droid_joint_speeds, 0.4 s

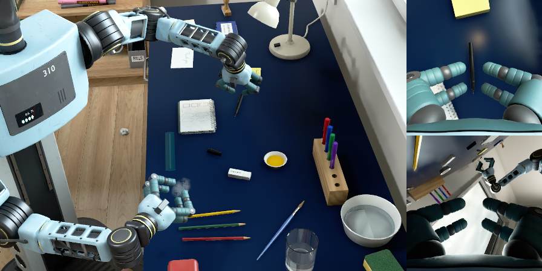R joints 24 -4 -22 77 89 -81 -137, 441 121 133, -22 97 -9, -84 -14 52, 22, tips 19 -19 109, 19 19 109, -19 19 109, -19 -19 109. L joints -46 54 46 115 -137 103 19, 251 590 63, -15 37 -92, 91 41 1, 22, tips 19 19 109, 19 -19 109, -19 -19 109, -19 19 109. Torso joints 615. Camera 1162 -536 1150, -52 54 -66, 74 67 -4

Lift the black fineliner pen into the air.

[0.00, -0.01, 0.00, -0.02, 0.00, 0.01, -0.07, 0.81, 0.000, 0.000, 0.000, 0.000, 0.000, 0.000, 0.000, 0.000, 0.000, 0.000, 0.000, 0.000, 0.01, 0.02, -0.04, -0.04, 0.00, 0.01, 0.04, 0.80, 0.000, 0.000, 0.000, 0.000, 0.000, 0.000, 0.000, 0.000, 0.000, 0.000, 0.000, 0.000, 0.000]
